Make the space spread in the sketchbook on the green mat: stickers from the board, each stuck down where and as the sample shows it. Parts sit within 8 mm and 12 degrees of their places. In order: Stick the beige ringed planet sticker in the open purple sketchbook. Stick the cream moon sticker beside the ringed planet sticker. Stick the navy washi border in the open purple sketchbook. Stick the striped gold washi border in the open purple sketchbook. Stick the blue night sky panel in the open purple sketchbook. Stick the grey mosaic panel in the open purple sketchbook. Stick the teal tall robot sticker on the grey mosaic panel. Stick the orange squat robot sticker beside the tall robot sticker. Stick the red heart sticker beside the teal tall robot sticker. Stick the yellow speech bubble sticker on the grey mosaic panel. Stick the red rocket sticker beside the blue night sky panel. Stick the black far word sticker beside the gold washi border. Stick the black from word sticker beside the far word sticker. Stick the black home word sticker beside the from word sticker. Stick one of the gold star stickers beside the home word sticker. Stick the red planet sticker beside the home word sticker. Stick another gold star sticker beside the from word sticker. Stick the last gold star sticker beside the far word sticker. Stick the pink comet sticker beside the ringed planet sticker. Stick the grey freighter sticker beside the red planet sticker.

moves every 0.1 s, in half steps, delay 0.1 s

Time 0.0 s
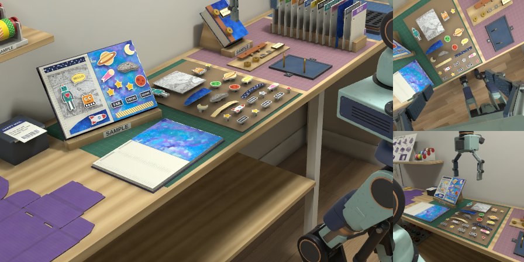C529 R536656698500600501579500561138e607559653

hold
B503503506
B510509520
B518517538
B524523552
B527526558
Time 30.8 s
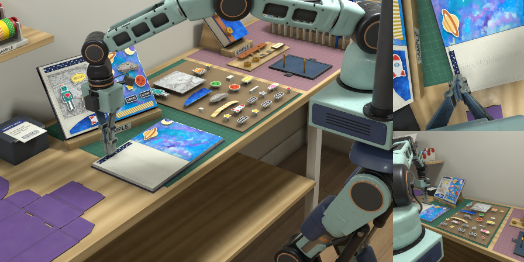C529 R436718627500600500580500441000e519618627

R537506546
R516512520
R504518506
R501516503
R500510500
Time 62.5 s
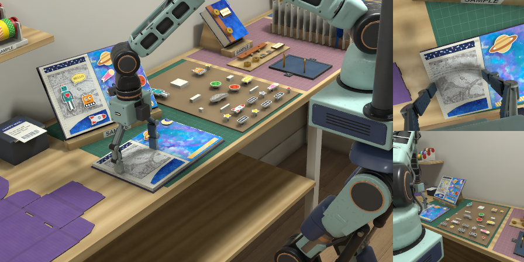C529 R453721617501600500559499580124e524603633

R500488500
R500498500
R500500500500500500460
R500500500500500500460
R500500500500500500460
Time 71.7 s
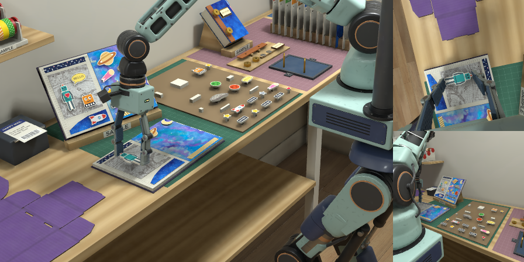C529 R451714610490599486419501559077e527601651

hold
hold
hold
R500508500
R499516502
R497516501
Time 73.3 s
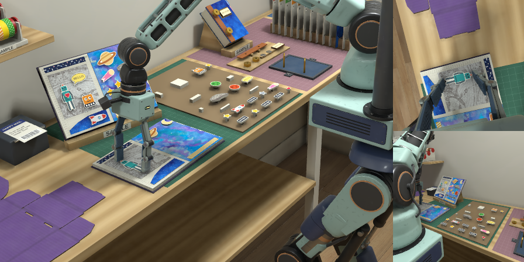C529 R451718610490599487420500560081e525603650

R499492497512500492500
R499498497509500495500
hold
hold
R500500500500500500460
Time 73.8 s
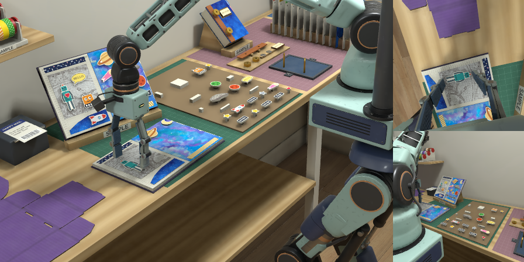C529 R451716609496600496420500560081e524605644

R500500500500500500460
R500500500500500500460
R500500500500500500460
hold
hold
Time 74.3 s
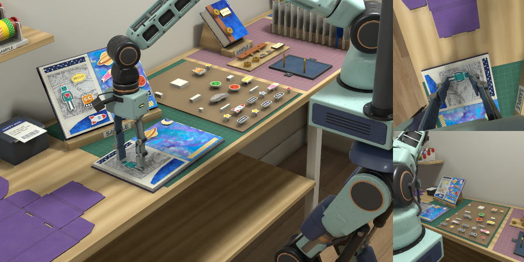C529 R451716610497600496420500560049e524605644

hold
hold
hold
R500506500504500495500
R498512499509500493500
R499516497
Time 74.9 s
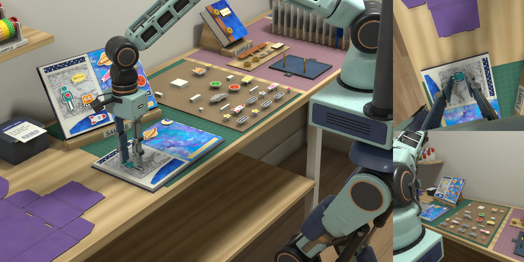C529 R450716610499600498420500560034e523606643

R501512498
hold
hold
R502494501
R503480503501500498510
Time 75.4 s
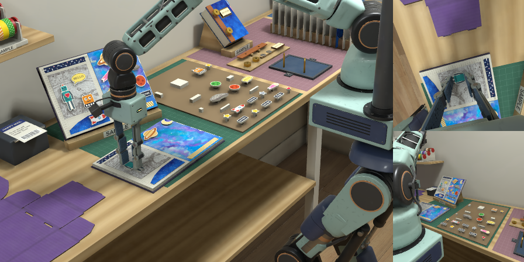C529 R450718609499600500420500560034e522608640

R506468511500506500500
R511468524500514500500
R523472549500522500500
R532476570500528500500
R539482583500528500500
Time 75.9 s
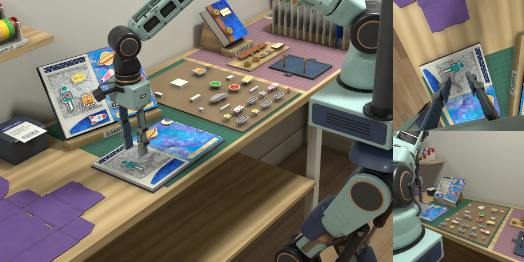C529 R453711615500600500426499568044e526600644

R542490591499530497500e535462551
R542496596499530497500e533470551
R541500599501530498500e534472547
R538500596500530500500
R535500597500530500500
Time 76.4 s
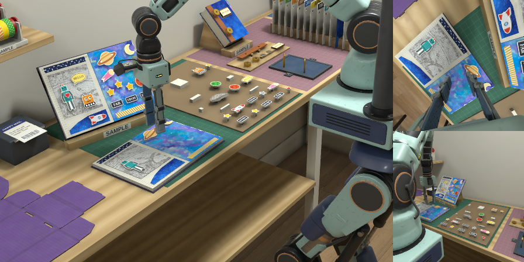C529 R466708643500600500451500587044e536590657

R536500595501528498500
R533500596501528498500
R534500601501530498500
R532500600500530500500
R529500601500530500500
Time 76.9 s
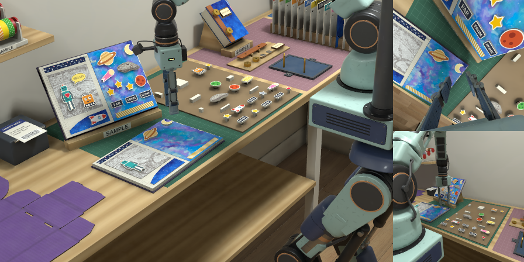C529 R475708667500600500475500597044e544585667

R528500599501530498500
R526500602503530499500
R524500599502528501500
R523500601500528500500
R520500602500530500500
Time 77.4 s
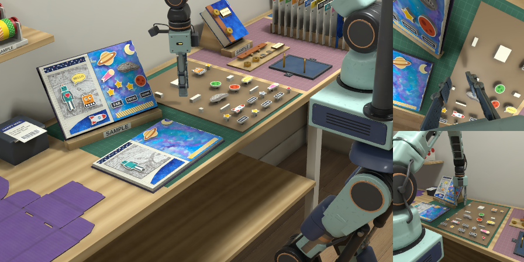C529 R483708695500600500503500600044e550585677

R518500601500530500500
R518500601500530500500
R518502603501530498500
R516502602503528499500
R514502601502528501500
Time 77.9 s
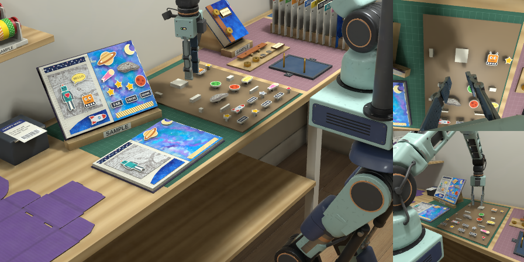C529 R489708726501600499534501594044e552592687

R513504603502530501500
R511510593502530501500
R506514578502528501500
R505516556502524501500
R502518531500516500500
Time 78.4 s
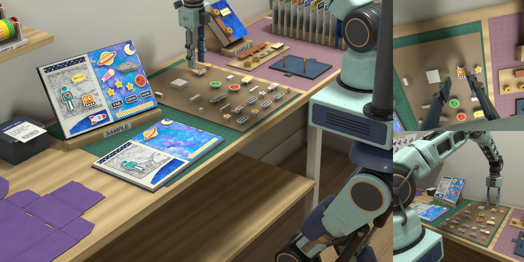C529 R492711751500600500558500581044e552604697

R501512513500508500500
R500506504
hold
R500502500
hold
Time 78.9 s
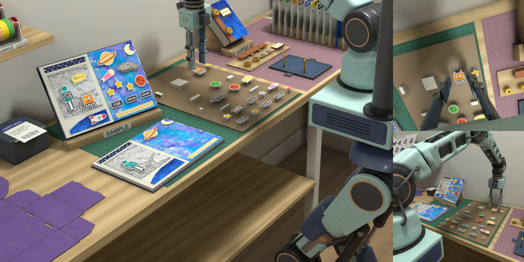C529 R492713754500600499563500578044e551608700

hold
R500510500
R502522501
R502526501
R500520500
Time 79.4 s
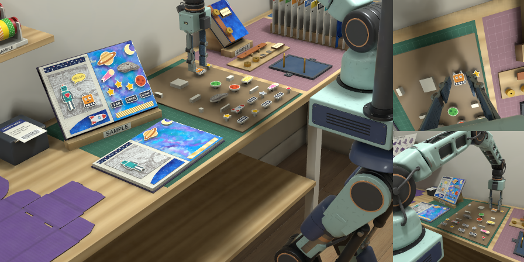C529 R492716754500600500563500578044e551609700

R500510500
hold
hold
R500500500502500501483
hold
